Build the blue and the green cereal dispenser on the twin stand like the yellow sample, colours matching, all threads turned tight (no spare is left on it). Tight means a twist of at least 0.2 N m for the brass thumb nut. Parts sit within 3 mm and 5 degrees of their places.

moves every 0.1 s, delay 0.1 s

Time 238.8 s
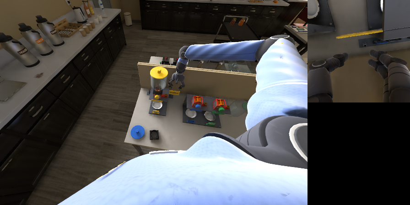C555 R551697428501600505407499536058t500459676i515540678m485539678e634567367 E485556

R474514504499500501500
R472511504498500501500
R472508506498500500500
R473506506498500500500
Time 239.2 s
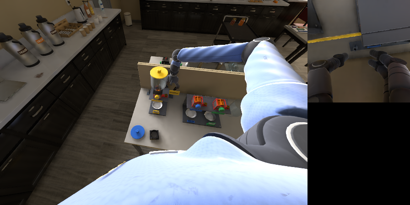C555 R540703431500600503407499536058t500459676i515540678m485539678e623573373 E485556

R475503504498500501500
R478500503
R481498503499500500500
R483498502e483500508
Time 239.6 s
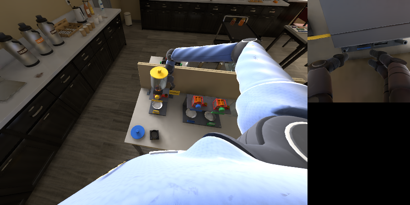C555 R530705433500600500407500536058t500459676i515540678m485539678e614576378 E485556

R489498501
R495498500
hold
hold
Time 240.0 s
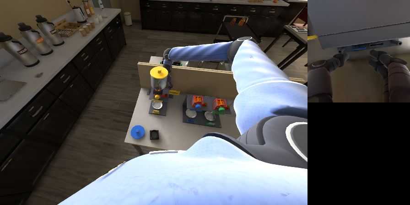C555 R527705434500600499407500536058t500459676i515540678m485539678e610575380 E485556

hold
hold
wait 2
R499505499
R499512499
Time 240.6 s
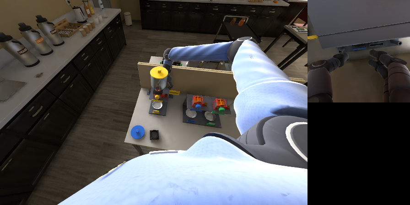C555 R527705434500600499407500536058t500459676i515540678m485539678e610575380 E485556

R499517500
R499517501
R499517500
R499517498
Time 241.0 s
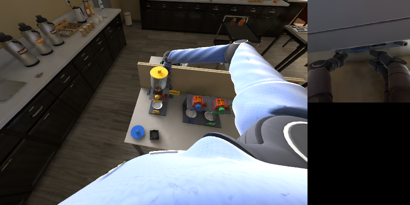C555 R527712434500600499407500536058t500459676i515540678m485539678e608579380 E485556

R499516498
R499512499
R499509499
R500507499
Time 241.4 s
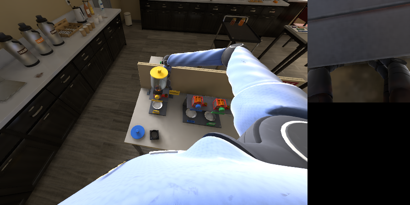C555 R526719434500600499407500536058t500459676i515540678m485539678e606583380 E485556

R500503499
hold
hold
hold
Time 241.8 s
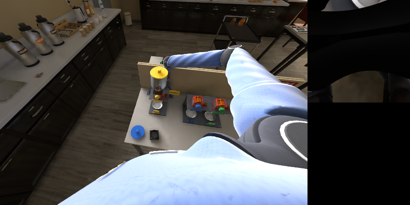C555 R527721434500600499407500536058t500459676i515540678m485539678e605585380 E485556

Rt500504500i500495499m500496500
Rt500505500
Ri500495500m500496500
Rt500499500i500500501m500496500
Rt500499500m500496500
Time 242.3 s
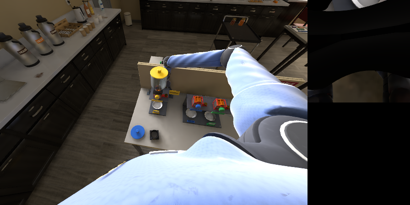C555 R527721434500600499407500536051t500462677i515537678m485535678e605585380 E485556

Rm500496501
Rt500508498i500493498m500496499
Rt500517496i500486497m500491498
Rt500523493i500481495m500486495
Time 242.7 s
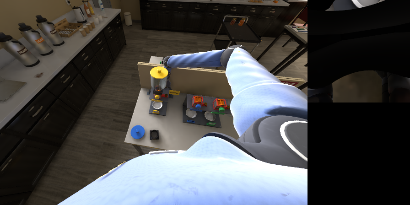C555 R527721434500600499407500536046t500465676i515537678m485529677e605585380 E485556

Rt500520494m500489497
Rt500520495i500478495m500492498
Rt500518496
Rt500517496m500499501
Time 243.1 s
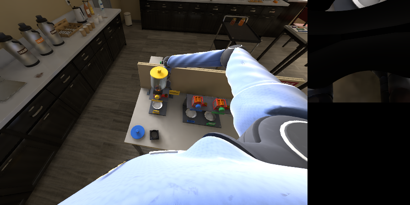C555 R527721434500600499407500536038t500468675i515538679m485518674e605585380 E485556

Rt500514497i500481496m500502501
R499494499t500512497i500483496m500504501
R500490498t500510498i500484497m500505501e501494501
R500485498t500509498i500485497m500505501
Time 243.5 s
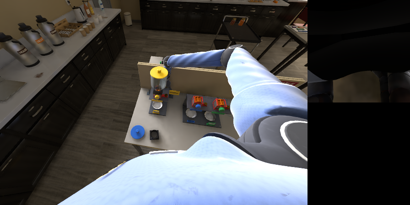C555 R527720434500600499407500536039t500467676i515539679m485520675e606584380 E485556

R499482498t500508498i500486497
R499479498i500484497
R500476498t500509497i500483496
R505474496t500510497i500482496m500499500
